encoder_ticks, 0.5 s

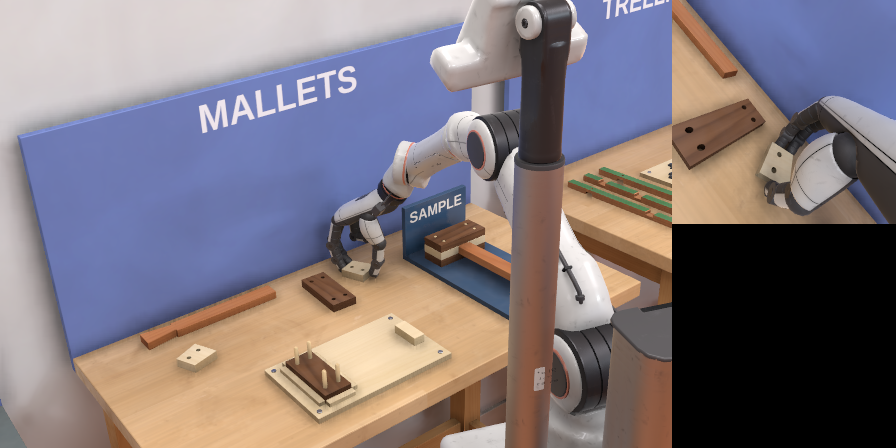R joints -4 43 78 28 40 -75, 788 149 22, 0 -1 -100, 76 66 -1, 53, tips 21 29 176, 34 103 178, 9 104 177, -14 57 93, -30 56 84. Torso joints 478. Base. Camera -842 553 973, 87 -19 -45, -24 -97 -6
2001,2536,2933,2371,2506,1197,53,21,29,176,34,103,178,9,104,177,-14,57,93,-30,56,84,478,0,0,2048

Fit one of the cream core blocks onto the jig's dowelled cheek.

2000,2522,2941,2366,2519,1188,35,23,57,170,33,87,175,8,89,174,-14,57,85,-29,57,77,478,0,0,2048
